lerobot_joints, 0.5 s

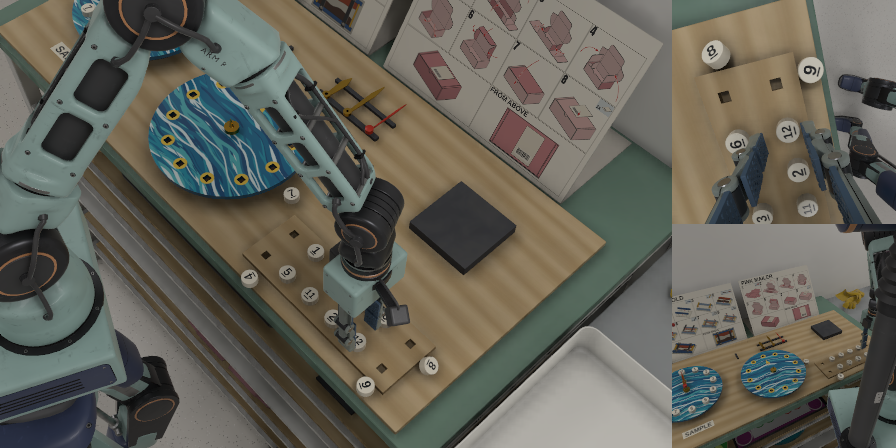R joints -10 34 -31 120 31 34 24, 424 -111 68, -1 1 -100, -92 -40 1, 38. Torso joints 428. Base. Camera 187 -651 1192, 20 53 -83, 94 -35 0
{"j1.pos": -10.1, "j2.pos": 34.1, "j3.pos": -30.7, "j4.pos": 120.2, "j5.pos": 30.8, "j6.pos": 34.4, "j7.pos": 24.2, "grip.pos": 28, "t1.pos": 427.6, "forward.pos": 0.0, "left.pos": 0.0, "turn_left.pos": 0.0}

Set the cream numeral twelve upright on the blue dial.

{"j1.pos": -9.8, "j2.pos": 34.7, "j3.pos": -30.2, "j4.pos": 120.4, "j5.pos": 31.4, "j6.pos": 33.3, "j7.pos": 23.9, "grip.pos": 28, "t1.pos": 427.6, "forward.pos": 0.1, "left.pos": 0.1, "turn_left.pos": 0.0}
